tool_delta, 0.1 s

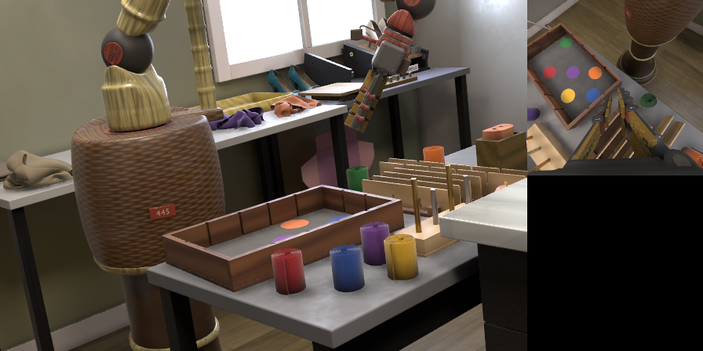R 159 305 1700, -52 85 5, 11 2 99, 13. Camera 498, -3 23 97, 99 14 0

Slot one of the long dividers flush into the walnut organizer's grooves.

R465509496492488514500
